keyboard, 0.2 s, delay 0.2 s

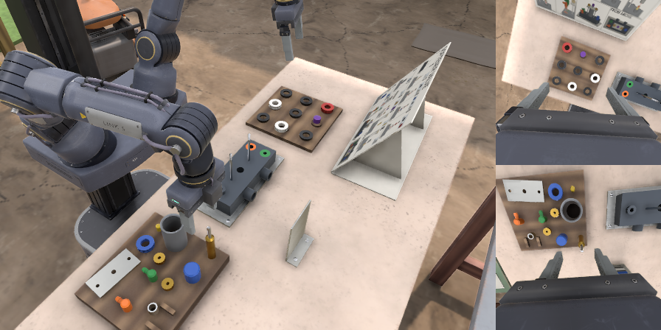R -86 623 441, -1 100 0, 54 0 84, 60. L 134 551 960, 21 97 -7, -30 0 -95, 110. Base. Camera 806, 1 73 68, 100 -1 0

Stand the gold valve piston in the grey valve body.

R> d1 f3 x27
